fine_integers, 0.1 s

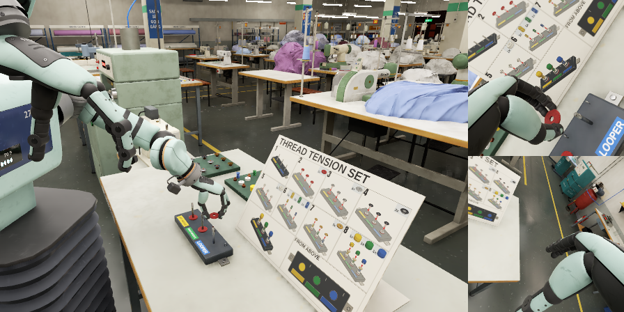R 467 -311 1225, 0 0 -100, 100 0 0, 81, tips 13 -10 103, 18 89 104, 3 90 105. L 502 114 895, 2 1 -100, -92 -39 -2, 19, tips 13 -23 105, 20 -54 106, 5 -56 105. Base. Camera 664 -575 1336, -14 92 -37, 99 15 -1
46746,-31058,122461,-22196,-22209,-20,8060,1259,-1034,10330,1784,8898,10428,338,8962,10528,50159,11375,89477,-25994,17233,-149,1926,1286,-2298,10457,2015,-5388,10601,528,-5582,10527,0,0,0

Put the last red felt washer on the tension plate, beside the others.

46738,-31073,122459,-22193,-22213,-30,8060,1258,-1031,10331,1785,8896,10429,337,8961,10529,50341,9111,89029,-25984,17333,-257,453,1372,-3127,10254,1929,-4885,10497,524,-5319,10448,8,-1,-1
